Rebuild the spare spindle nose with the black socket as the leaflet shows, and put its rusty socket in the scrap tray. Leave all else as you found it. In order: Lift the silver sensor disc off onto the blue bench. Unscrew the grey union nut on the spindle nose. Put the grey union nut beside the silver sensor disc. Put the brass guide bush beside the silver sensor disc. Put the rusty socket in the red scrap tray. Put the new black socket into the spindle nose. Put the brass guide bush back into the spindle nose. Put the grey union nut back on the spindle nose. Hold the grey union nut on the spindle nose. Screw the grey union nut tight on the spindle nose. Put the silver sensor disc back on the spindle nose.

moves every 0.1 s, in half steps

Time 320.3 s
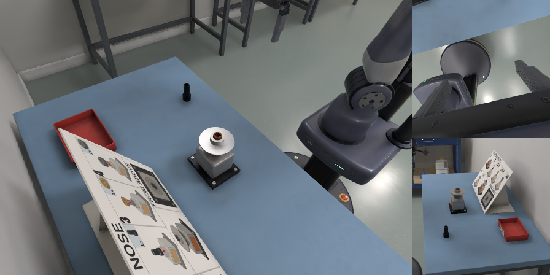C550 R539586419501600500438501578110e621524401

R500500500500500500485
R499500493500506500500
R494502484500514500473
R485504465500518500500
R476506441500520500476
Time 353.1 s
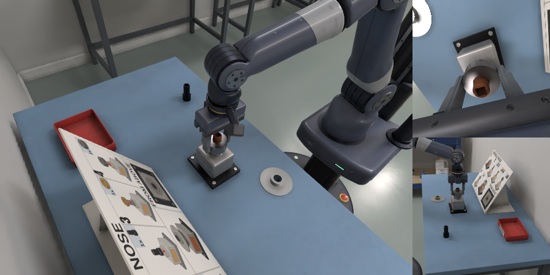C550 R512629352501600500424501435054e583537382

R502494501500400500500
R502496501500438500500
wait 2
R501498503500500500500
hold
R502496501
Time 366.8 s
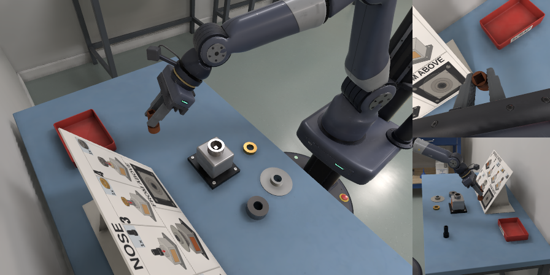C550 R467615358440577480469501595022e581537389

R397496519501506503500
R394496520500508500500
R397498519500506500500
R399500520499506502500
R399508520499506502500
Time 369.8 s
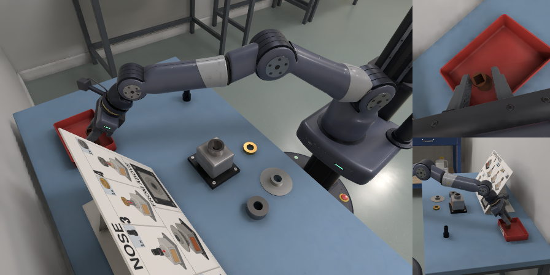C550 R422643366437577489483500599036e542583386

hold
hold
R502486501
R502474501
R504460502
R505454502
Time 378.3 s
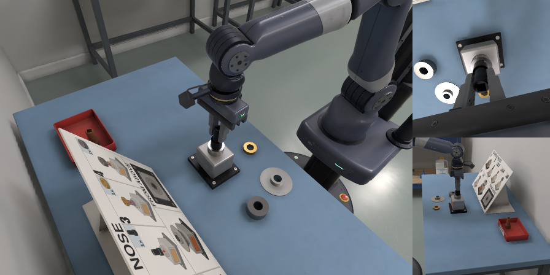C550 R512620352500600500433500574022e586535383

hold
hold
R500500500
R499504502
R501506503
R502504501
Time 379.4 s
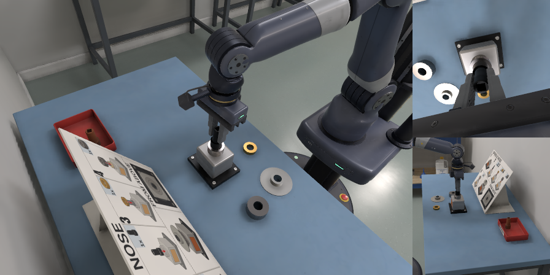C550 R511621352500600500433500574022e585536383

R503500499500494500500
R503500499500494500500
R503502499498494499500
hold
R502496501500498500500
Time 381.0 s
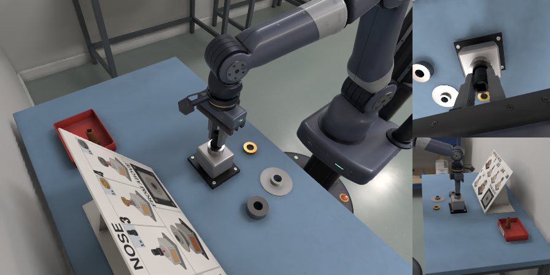C550 R511625352501600500433501574022e584536383

R499500502500496500500
R499500502500496500500
R499502502500496500500
hold
hold
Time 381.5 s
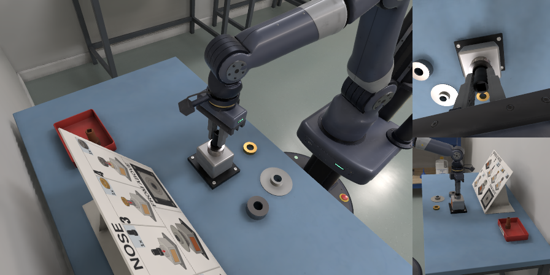C550 R511625352501600500431501572022e584536383

R499500502500502500500
R499500502500504500500
R497500503500504500500
R497502503499504502500
hold
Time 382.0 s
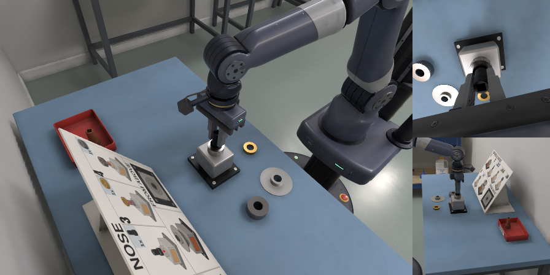C550 R511625352501600500433501574022e584536383

hold
R498500504502498501500
R500500504502496501500
R500500504502496501500
R500502504500496500500
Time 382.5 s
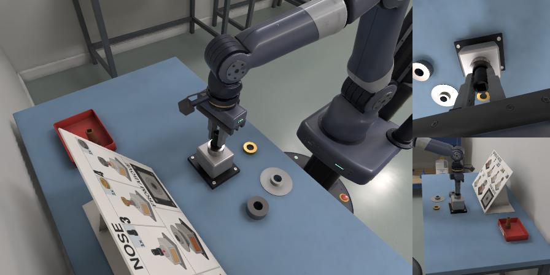C550 R511625352501600500431501573022e584536383

hold
hold
R500500504502502501500
R500500504502504501500
R500500504500506500500
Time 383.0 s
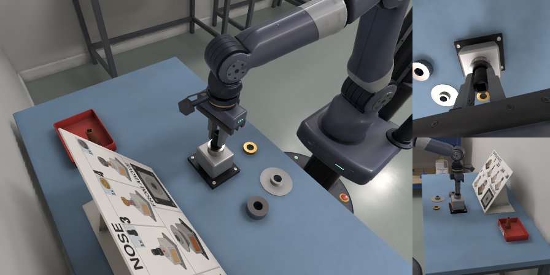C550 R511625352501600500431501573022e584536383

hold
hold
R500500504502498501500
R498500504502496501500
R498500504502496501500
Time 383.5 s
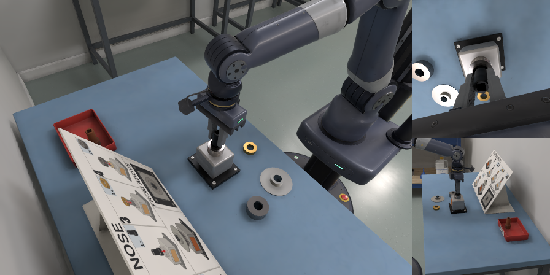C550 R511625352501600500432501573022e584536383

R497502503
hold
hold
R497500501
R500500500499502502500
R500500500499504502500
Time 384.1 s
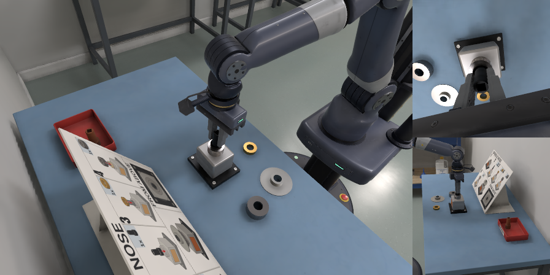C550 R511625352501600500432501573022e584536383

R500502500500504500500
hold
hold
R502500501500498500500
R501500503500496500500
R500500504500496500500
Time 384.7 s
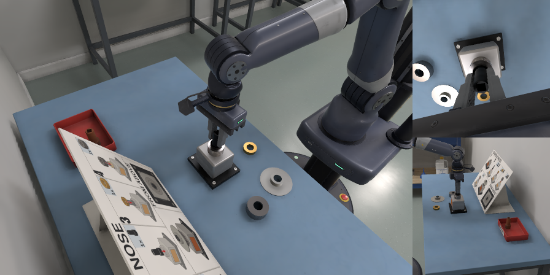C550 R511625352501600500432500573022e584536383

R502502505500496500500
hold
hold
hold
hold
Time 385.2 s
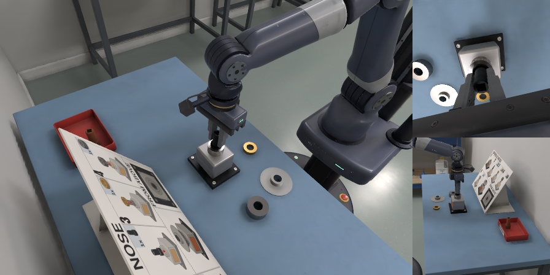C550 R512625352501600500430501572022e584536383

R501502503
R501506503
R499508502
R500506500
hold
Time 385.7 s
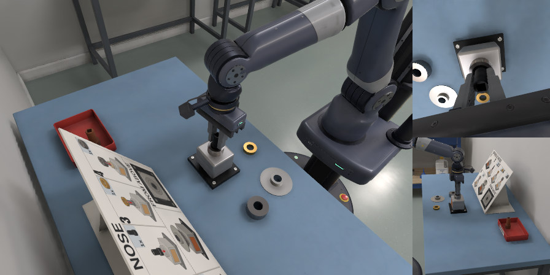C550 R512627352501600500430500572022e584537382

hold
R500502500500500500512
hold
hold
hold
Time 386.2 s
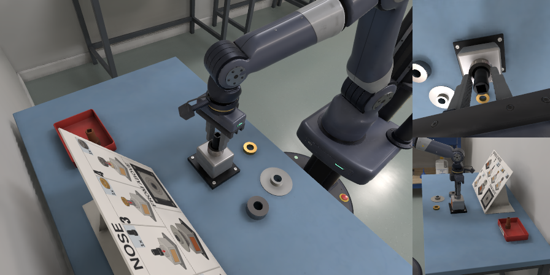C550 R511627352501600500430500572034e584537382

R501492503499496502500
R501482503499492502500
R502466501500488500500
R502450501500486500500
R507448503500486500500
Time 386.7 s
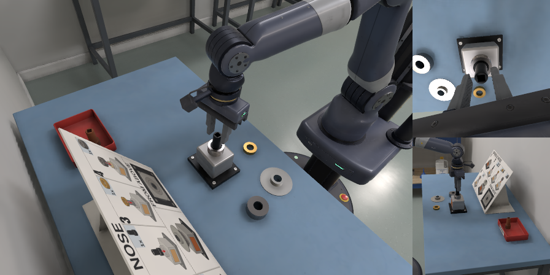C550 R512619352500600500424500565034e586535383

R514458508500486500500
R529474518500486500508
R550488529500486500500
R570502540500486500510
R582516546501486498500
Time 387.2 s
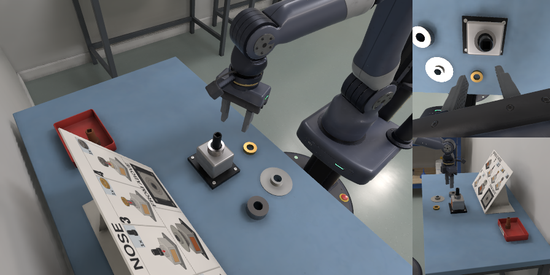C550 R524615359500600500416500554048e597530388

R579532544501486498507
R568548539500486500500
R552566530500488500500
R538582522500488500500
R525590513500486500500
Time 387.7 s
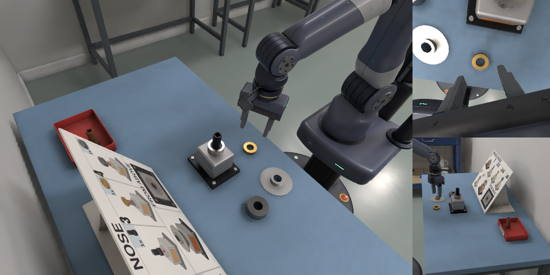C550 R539632367500600500410500543055e606527393

R512588508500486500500
R505572504501486498503
R502546501500486500500
R500526500500490500500
R500508500
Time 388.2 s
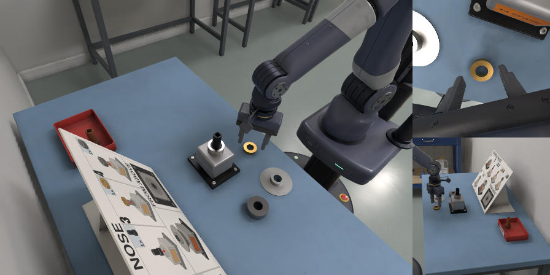C550 R540647368501600500406501533058e597529389

R500500500500498500500
hold
hold
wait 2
R499504502
R499512502
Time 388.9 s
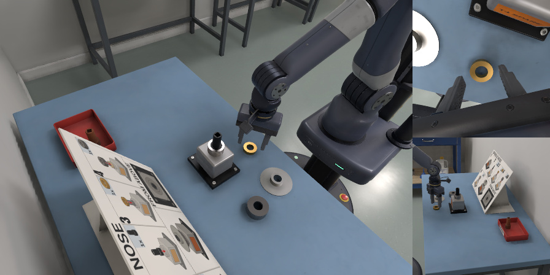C550 R540647368501600500405501532058e597530389

R499520502
R500522500
R502520501
R502514501
R500508500
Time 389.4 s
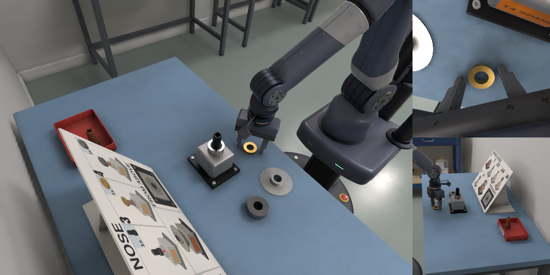C550 R540652368501600500405501532058e594531388

hold
hold
R501498503498500499470
hold
hold
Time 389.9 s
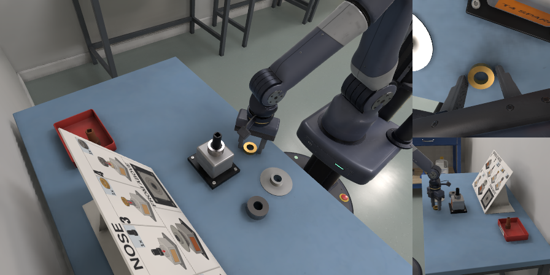C550 R540652368501600500405501532045e593531388

hold
hold
hold
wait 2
R500488500
R500470500
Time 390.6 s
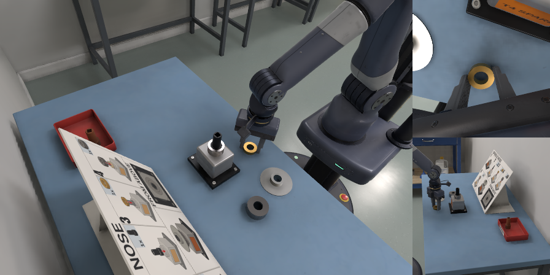C550 R540652368501600500405501532040e594531388

R500444500501498503500
R500420500
R493402497
R484396493
R470400484501498498500
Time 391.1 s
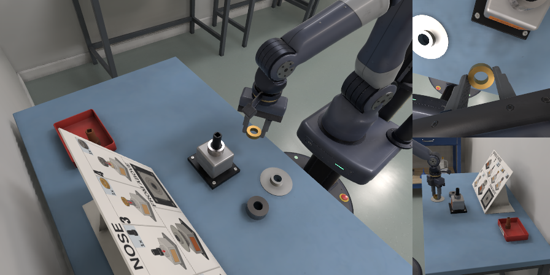C550 R538630367500600500405500532040e606527393

R456412476
R439432466
R428454461
R421472456500498500500
R423490457
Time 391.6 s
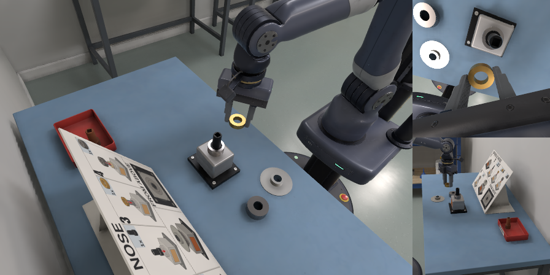C550 R521614357501600501405501530040e596530388

R439504466499498502500
R459514479
R482516492
R495516498
R500516500
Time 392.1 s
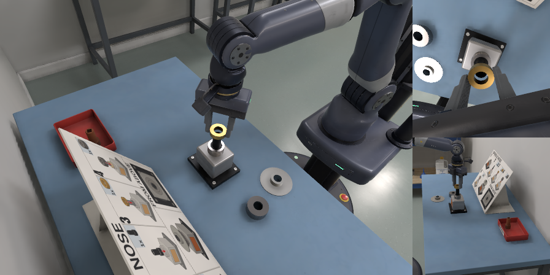C550 R512617352500600500404500529040e587535383

R502514501
R501508503
hold
hold
R502498501
R502500501
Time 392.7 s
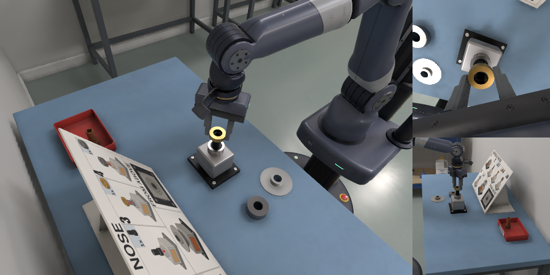C550 R512619352500600500404500529040e586535383

R502508501
R502520501
R502532501
R500536500
R500530500
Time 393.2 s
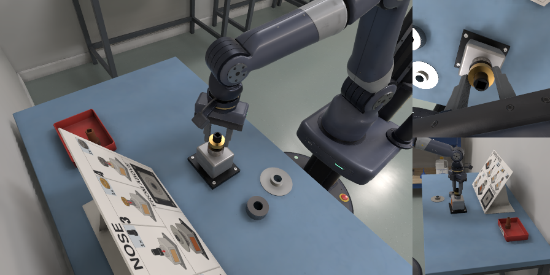C550 R512627352500600501404500529040e584536382

R501520503
hold
hold
hold
R502502501500498500512
hold
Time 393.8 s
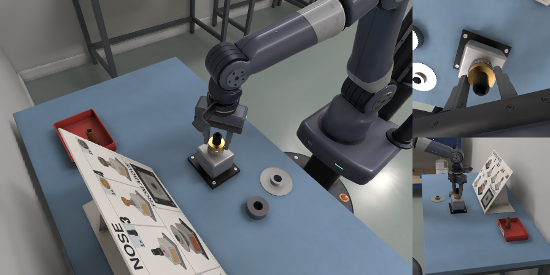C550 R512629352500600500404500529048e584537382

R500500500500500500500
hold
R502492501500494500500
R502482501500480500500
R501466503500470500500
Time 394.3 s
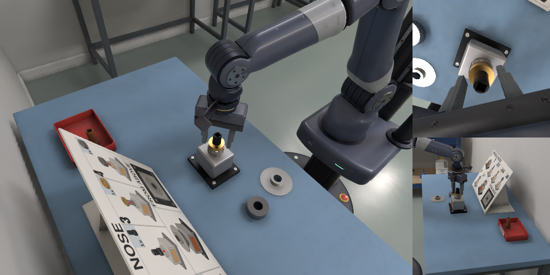C550 R512626352501600500402501520052e584536382

R501448503500466500500
R503442499500468500500
R507454494500468500500
R515470481500468500506
R529484465500468500500
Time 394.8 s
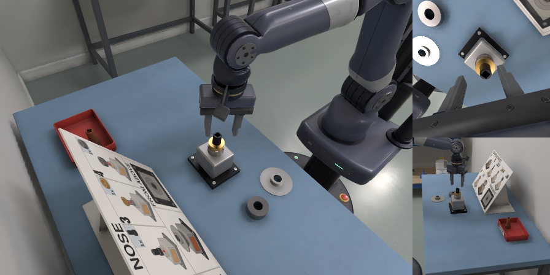C550 R514615349500600500401501489058e588534383

R545492448500468500508
R559498432498468499500
R566504422498468499505
R567512420500468500500
R558526430500470500504
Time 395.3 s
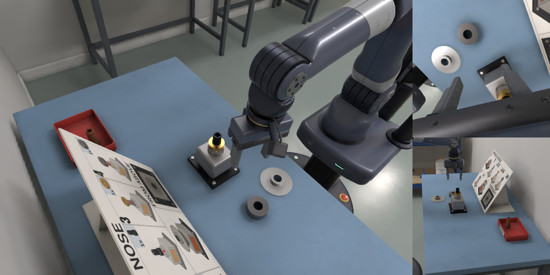C550 R530616329500600501409501460071e595533378

R549540439498468499500
R540558454498468499500
R531574466500468500500
R519580478500468500500
R509582489498468499500
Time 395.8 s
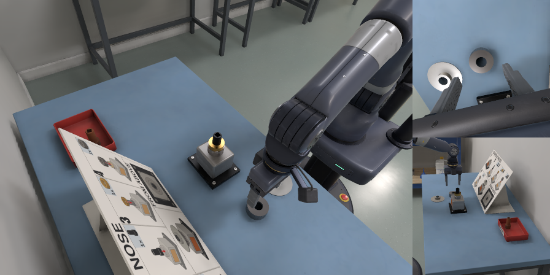C550 R538635319501600501425501434071e594535370

R503566499498468499500
R501544503500468500500
R501522503499474502500
R500508500
hold
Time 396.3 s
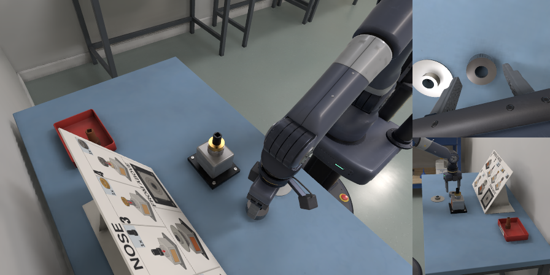C550 R539644319500600500440500420071e591538367

hold
hold
R501506503
R499518502
R499530502
R501534503
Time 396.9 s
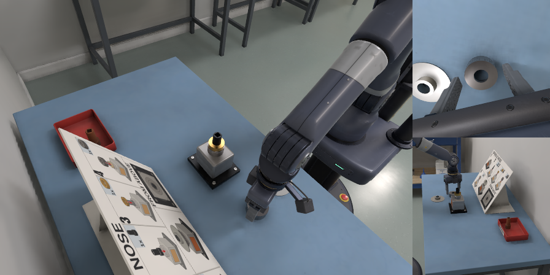C550 R539648319500600500440500420071e589539366

R502528501
R500520500
R499510502
R501502503
hold
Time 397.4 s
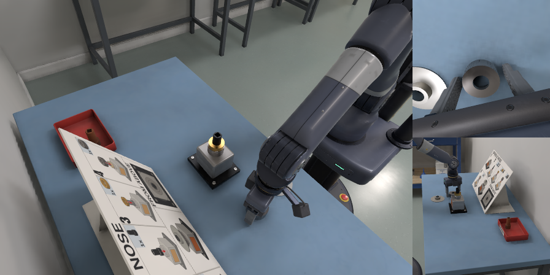C550 R539652319500600500440500420071e588541364

R502498501500500500471
hold
hold
hold
hold
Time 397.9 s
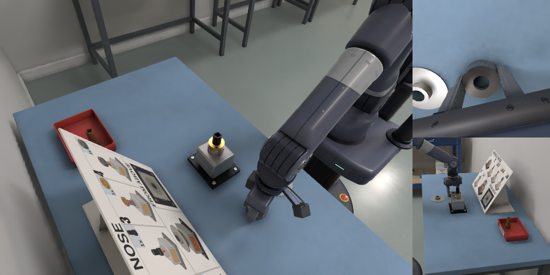C550 R539652319500600500440500420054e588541364

hold
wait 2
R499488502500494500500
R499474502500488500500
R501448503500486500500
R501424503498486499500
